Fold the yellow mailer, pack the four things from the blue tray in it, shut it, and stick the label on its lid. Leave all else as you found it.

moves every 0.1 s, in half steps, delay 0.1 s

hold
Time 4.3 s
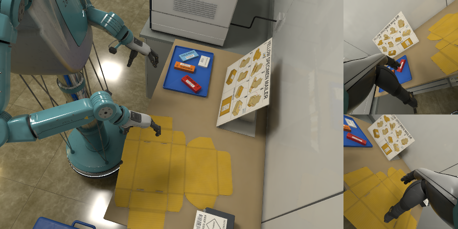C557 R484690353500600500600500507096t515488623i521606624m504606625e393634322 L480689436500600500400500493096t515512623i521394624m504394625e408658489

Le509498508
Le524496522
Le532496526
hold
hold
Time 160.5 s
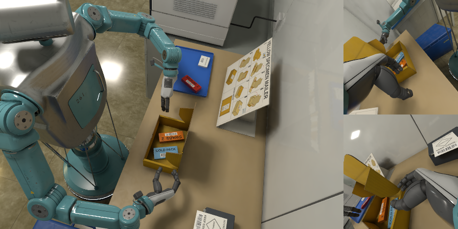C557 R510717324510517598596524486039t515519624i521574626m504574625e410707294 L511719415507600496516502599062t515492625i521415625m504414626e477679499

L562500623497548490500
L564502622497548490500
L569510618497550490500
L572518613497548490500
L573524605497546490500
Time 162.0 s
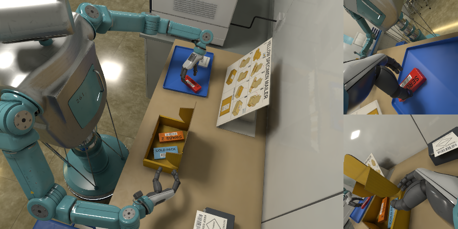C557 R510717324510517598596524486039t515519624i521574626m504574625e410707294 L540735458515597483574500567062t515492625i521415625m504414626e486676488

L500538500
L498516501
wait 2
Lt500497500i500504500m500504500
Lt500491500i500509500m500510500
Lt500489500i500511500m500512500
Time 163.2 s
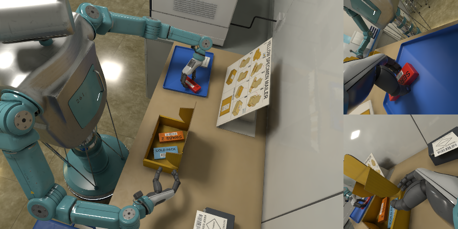C557 R510717324510517598596524486039t515519624i521574626m504574625e410707294 L540740458515597484574500567040t515479624i521424625m504424625e486678486

Lt503472492i499522495m500512497
Lt502476493i500519496m500510498
Lt502481496i500514498m500508499
Lt501489498i500509499m500504499
Lt500494499i500505499m500503499
Lt500496499i500504499m500502499
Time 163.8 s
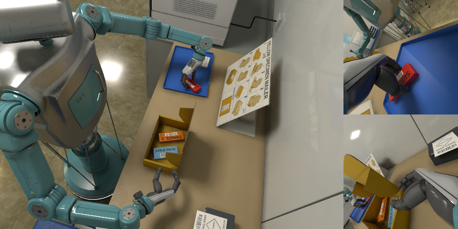C557 R510717324510517598596524486039t515519624i521574626m504574625e410707294 L540740458515597484574500567041t515481624i521425625m504425625e486678486

Lt500497500i500503500m500501500
L500490500t500494499i500504500
L498464497t501489498i500506499m500503499
L489442488500492500500t501483497i500510498m500505499e483482540
L470440470500476500500e462486563
L453446450500464500500i500511498m500506499e450490573
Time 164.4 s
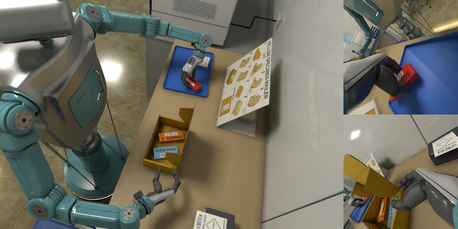C557 R510717324510517598596524486039t515519624i521574626m504574625e410706294 L538731456516598485571499571040t515481624i521425625m504425625e482676495

L435454426499458498500t501485497e444494569
L422460406497454500500t501487498i500509499m500505499
L419468398497452502500t501488498
L423478398497452502500t501489498i499508499m500504499
L429486396497452500500t501490498i499507499
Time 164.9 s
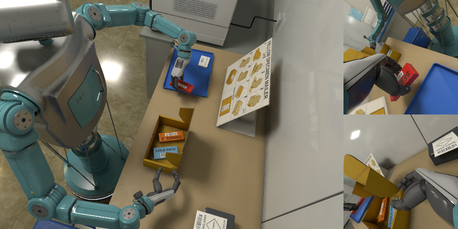C557 R510717324510517598596524486039t515519624i521574626m504574625e410707294 L520721435521598493537498593040t515481624i521426626m504425625e471674507

L433490393497452500500t500491499i499506499m500503499
L437492390497452500500i500506499
L443492388497452500500
L457492385497462500500
L470494383497476500500
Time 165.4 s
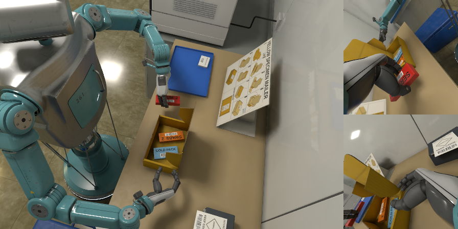C557 R510717324510517598596524486039t515519624i521574626m504574625e410707294 L505719409523597502498498600041t515481625i521426625m504425625e474682499

L488498387497488500500
L505500394t501492499i500505499
L531506412
L554516432
L550542457t500490498i500506499
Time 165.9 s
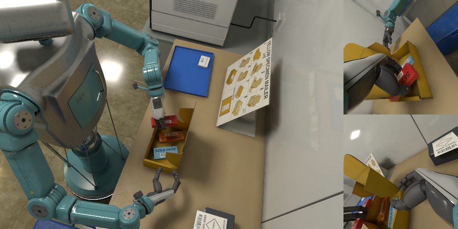C557 R510717324510517598596524486039t515519624i521574626m504574625e410707294 L504719380522597504486500599041t515481625i521426625m504425625e483693470

L530570480
L511570494t500489498
L503552500t501488498i500507499m501504499
L500530503t501487498i499508499
L500512503500500500500
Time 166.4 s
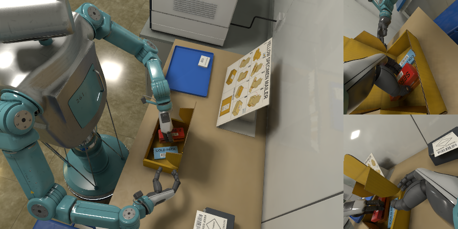C557 R510717324510517598596524486039t515519624i521574626m504574625e410707294 L511733374522597503486500599040t515481624i521426625m504425625e482696465

hold
Lt501488498
Lt501492499i500506499m500503500
Lt500497500i500502500m500501500
Lt500501500i500499500m500499500
Lt500501500
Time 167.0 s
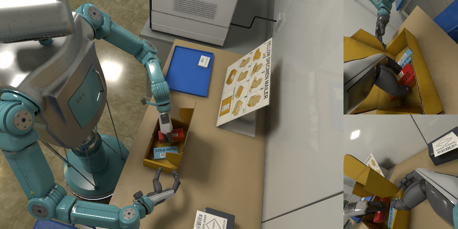C557 R510717324510517598596524486039t515519624i521574626m504574625e410707294 L511734374522597503486500599041t515482625i521425626m505425626e481697465

Lt500501500i500498500m500498500
Lt500502500i500498500m500497500
Lt500504500i500495500m500495500
Lt500510500i500490500m500490500
Lt500513500i500488500m500488500
Lt500510500
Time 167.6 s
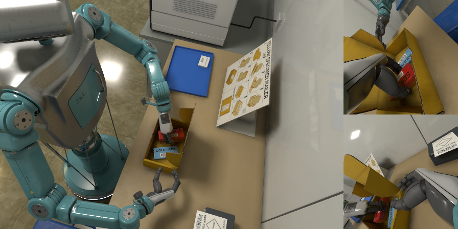C557 R510717324510517598596524486039t515519624i521574626m504574625e410707294 L511734374522597503486500599057t515489625i521417626m504417626e481697465

hold
hold
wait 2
L500498500
L498470501
L494436505
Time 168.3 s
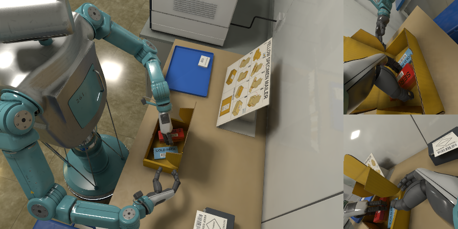C557 R510717324510517598596524486039t515519624i521574626m504574625e410707294 L511732374522597503486500599071t515497625i521410626m504410625e482696465

L472430526
L450442553
L455464584500498500500
L479484606501494502500
L508496614498486504500
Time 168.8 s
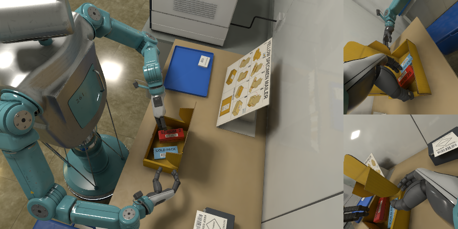C557 R510717324510517598596524486039t515519624i521574626m504574625e410707294 L503719388523597503485501599071t515497625i521410626m504410625e481693475

L529500613496476505500
L544500612498468507500
L552500613498468507500
L556502615496468505500
L560502617496468505500
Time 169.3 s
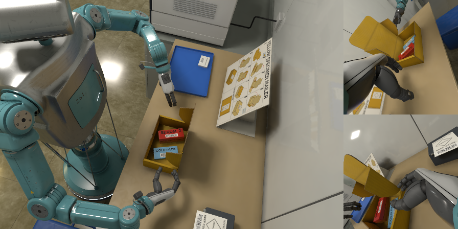C557 R510717324510517598596524486039t515519624i521574626m504574625e410707294 L512719418517598505462502592071t515497625i521410626m504410625e470683502

L563500618496468505500
L565500616496468505500
L565500614496466505500
L565500611496466505500
L565502611496468505500
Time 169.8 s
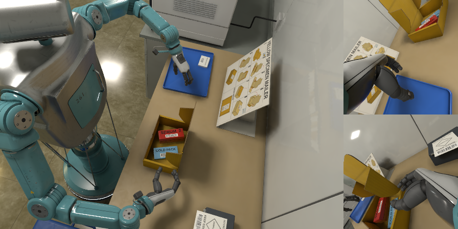C557 R510717324510517598596524486039t515519624i521574626m504574625e410707294 L529719450510599505435503576071t515497625i521410626m504410625e460666517

L566504608496468505500
L569506606496468505500
L572510603496468505500
L574514602498468504500
L574516602498468504500e530524477
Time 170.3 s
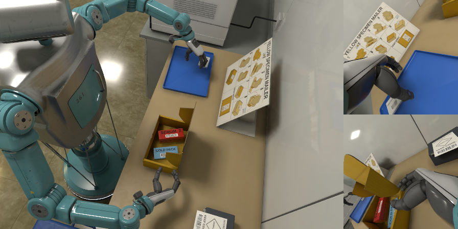C557 R510717324510517598596524486039t515519624i521574626m504574625e410707294 L547721479504600502416502554071t515497625i521410626m504410625e459664519

L578516601498466504500
L578518597498468504500
L552514563498478504500
L520506523
L504500502
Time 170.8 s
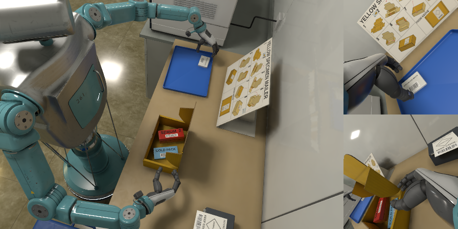C557 R510717324510517598596524486039t515519624i521574626m504574625e410707294 L564724501499600499405500531071t515497625i521410626m504410625e471671509

hold
L497504500502500499500
L472536509502502499500
L442572519502502499500
L446574515502502499500
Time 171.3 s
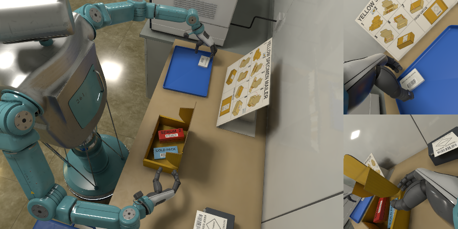C557 R510717324510517598596524486039t515519624i521574626m504574625e410707294 L558732503500600501405500532071t515497625i521410626m504410625e465672513

L475550506
L485526504
L476514505
L484508505
L503502500
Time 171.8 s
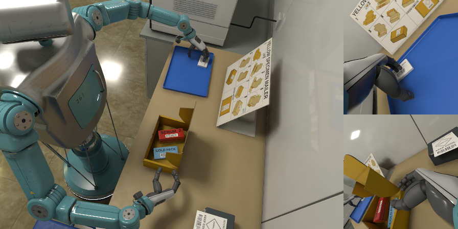C557 R509717324510517598596524486039t515519624i521574626m504574625e410707294 L552737504502600501405502532073t515497625i521409626m504407625e460671515

L533492490i501501500m499503501
L555480484
L545480484
L520490493
hold
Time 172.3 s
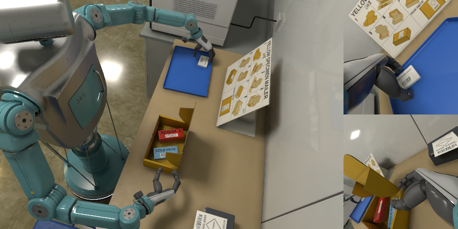C557 R510717324510517598596524486039t515519624i521574626m504574625e410707294 L561734501500600501405500532071t515497625i522410626m504410626e468674509

hold
L473508508
L451514514500502500500m501500499
L462518513
L485522506
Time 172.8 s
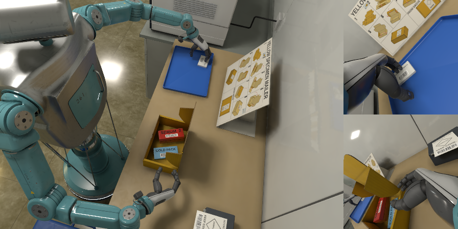C557 R510717324510517598596524486039t515519624i521574626m504574625e410707294 L555736504500600501406500533071t515497625i522410626m504410625e464673513

L486516505m500499500
L476512508i499499500
L486506505
L507500500
L539490488m500502501
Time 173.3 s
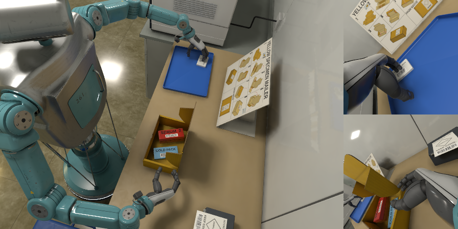C557 R509717324510517598596524486039t515519624i521574626m504574625e410707294 L552737505502600500406501533073t515497625i521409625m504408625e460671516

L557480482m500501501
L541482484
L514492495
hold
hold
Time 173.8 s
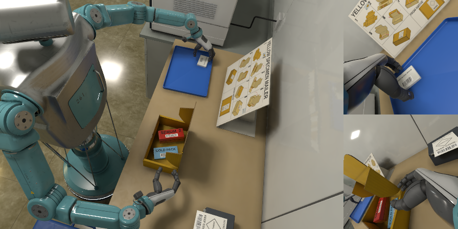C557 R510717324510517598596524486039t515519624i521574626m504574625e410707294 L560734502500600501406500533072t515497625i521409625m504410626e468675509

L474508509
L450514517e456478538
L461520514499502498500e468484527
L484522505
L487516502
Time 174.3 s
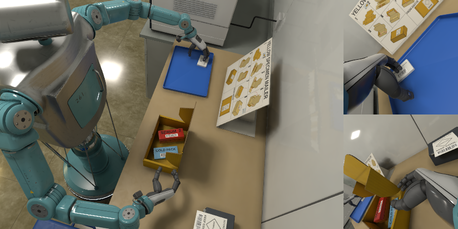C557 R509717325510517598596524486039t515519624i521574626m504574625e410706294 L554737505502600500406501533072t515497625i521410625m504410625e462672514

L475512506m500499500
L485506504501500504500
L510500497
L542490489m500503500
L560480480
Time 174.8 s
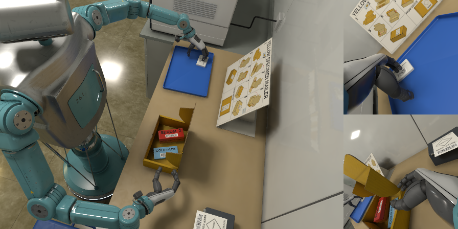C557 R510717324510517598596524486039t515519624i521574626m504574625e410707294 L555737504501600500406501533072t515497625i521410625m504410625e463673513

L544480485
L515490494
hold
hold
L502512479500502500500
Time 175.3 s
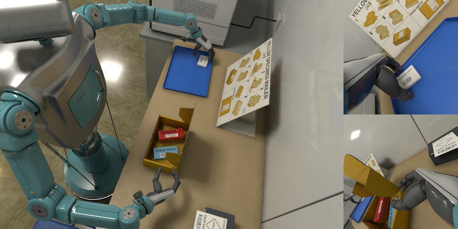C557 R510717324510517598596524486039t515519624i521574626m504574625e410707294 L560734502500600501406500533072t515497625i521410625m504410625e468674509

L502524459500504500500
L500530467
L500526490
L500516500
hold
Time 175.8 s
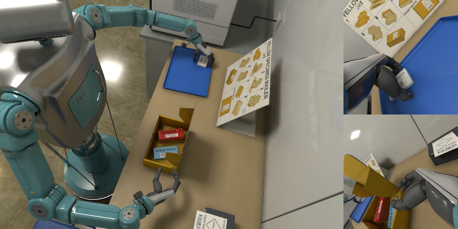C557 R510717324510517598596524486039t515519624i521574626m504574625e410707294 L561740497500600501406500535072t515497625i521410625m504410625e469677507

Lm500499500
hold
Lt500498500i500502500m500503501
Lt500493500i500508500m500508500
Lt500489500i500512500m500511500
Lt501500500i501500500m500501500
Lt501489500i500506500m500503500
L500502500t502476496i500514498m500507498
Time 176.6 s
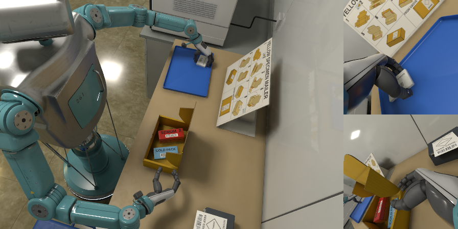C557 R510717324510517598596524486039t515519624i521574626m504574625e410707294 L561740497500600501406500535058t515491625i521417626m504417625e469677507

Lt503462491i499525495m500514497
hold
Lt502470493i499521496m500513498
Lt501476495i500517498m500511499
Lt501482497i500513498m500508499
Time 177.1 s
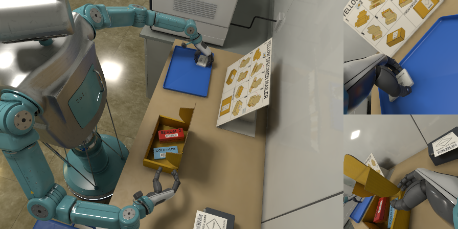C557 R510717324510517598596524486039t515519624i521574626m504574625e410707294 L561740497500600501406500535049t516484624i521421625m504420625e469677507

Lt500487498i500509499m500506499
Lt500491499i500507499m500505499
Lt500493499i500505499m500504499
Lt499495500i500504500m500503500
Li500503500
Lt500491499i500505500m500504500
L500498500t500486498i500508499m500505499
L496470498500502500500t501485498
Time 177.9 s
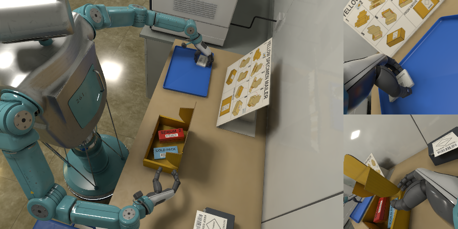C557 R510717324510517598596524486039t515519624i521574626m504574625e410707294 L561740497500600501406500535050t515486625i521421625m504420625e469677507

L491442492500506500500t500486498i500509499m500506499
L474438469500518500500t500488498i500508499
L455452444500528500500t500489499i500507499m500505499
L434462415500534500500t500490499
L417468392498536501500i500506500
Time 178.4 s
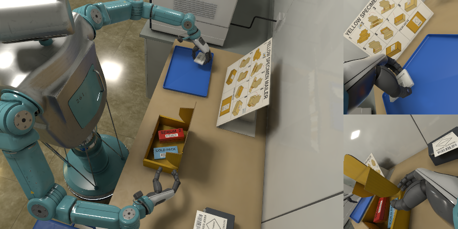C557 R510717324510517598596524486039t515519624i521574626m504574625e410707294 L553728488501600501413500549050t515486624i521421625m504421625e464671513

L408474377498538501500t501490499i500505500m500504499
L409478371498536501500
L415484376498536501500e500492503
L423488383498536501500
L425490386498536501500t500490499
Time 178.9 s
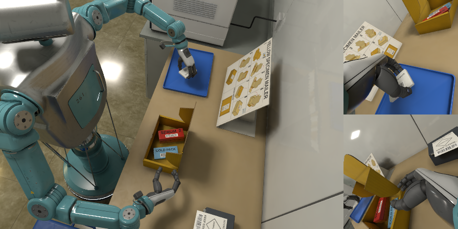C557 R510717324510517598596524486039t515519624i521574626m504574625e410707294 L528721453501600501436500577051t515487624i521421626m504421625e460665518

L427490385498538501500
L428490384498538501500
L429492386498536501500
L434494385498536501500
L439496386498536501500
